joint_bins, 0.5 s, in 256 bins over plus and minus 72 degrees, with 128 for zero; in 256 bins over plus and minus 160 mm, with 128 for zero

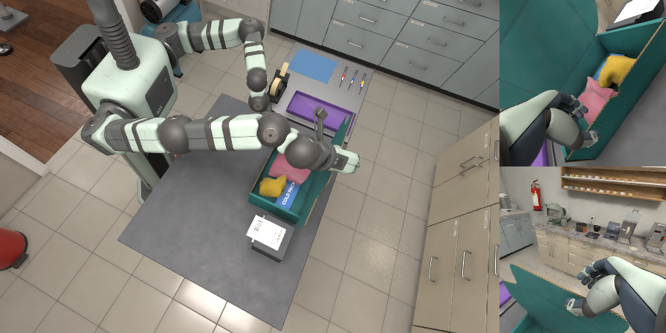R joints 121 7 57 23 43 -45 -19, 721 -105 374, 8 64 -76, 99 -14 -1, 36, tips 13 15 104, 17 63 105, 3 64 105, -10 65 102. L joints 101 22 85 98 68 22 -32, 544 31 102, 0 0 -100, -96 28 0, 34, tips 13 -17 104, 17 -64 105, 3 -64 105, -10 -64 102. Torso joints 714. Base. Camera 562 -491 929, -9 44 -89, 95 30 5

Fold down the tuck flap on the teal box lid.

125 139 145 147 134 148 121 89 128 131 128 128 125 128 128 124 129 128 125 128 124 128 125 128 123 132 127 79 128 125 128 128 132 128 128 131 128 128 133 128 128 128 128 128
